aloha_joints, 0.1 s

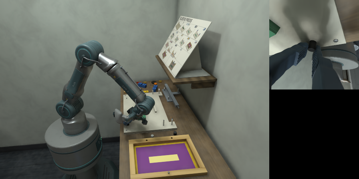R joints 22 27 113 14 78 -164, 371 -76 840, -46 44 -77, -72 -70 3, 16. Torso joints 23. Base. Camera 404 -854 1491, 4 88 -48, 100 -7 -6
[0.387, 0.465, 1.977, 0.243, 1.361, -2.855, 0.18, 0.023, 0.000, 0.000, 0.000]

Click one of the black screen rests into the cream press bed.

[0.388, 0.465, 1.976, 0.242, 1.364, -2.855, 0.33, 0.023, 0.000, 0.000, 0.000]
